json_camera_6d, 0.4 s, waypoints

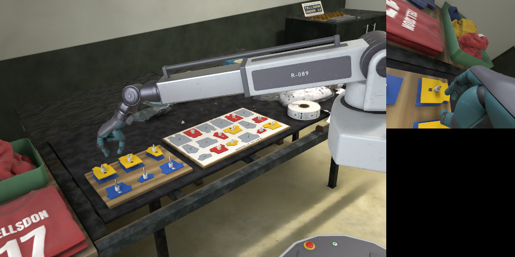R -286 83 1175, 9 89 45, -99 10 -1, 27, tips 15 26 121, 24 69 123, 6 69 122, -9 31 78, -18 32 70. Base. Camera 662, -8 -89 -44
{"arm": {"position": [-0.286, 0.083, 1.175], "rotation": [0.052, 0.446, -0.893, -0.995, 0.104, -0.006], "gripper": 0.027, "thumb": [0.015, 0.026, 0.121], "index": [0.024, 0.069, 0.123], "middle": [0.006, 0.069, 0.122], "ring": [-0.009, 0.031, 0.078], "little": [-0.018, 0.032, 0.070]}, "base": [0.000, 0.000, 0.000]}

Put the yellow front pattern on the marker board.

{"arm": {"position": [-0.327, 0.108, 1.161], "rotation": [0.244, 0.410, -0.879, -0.966, 0.179, -0.185], "gripper": 0.027, "thumb": [0.015, 0.026, 0.121], "index": [0.024, 0.069, 0.123], "middle": [0.006, 0.069, 0.122], "ring": [-0.009, 0.031, 0.077], "little": [-0.018, 0.032, 0.070]}, "base": [0.000, 0.000, 0.001]}
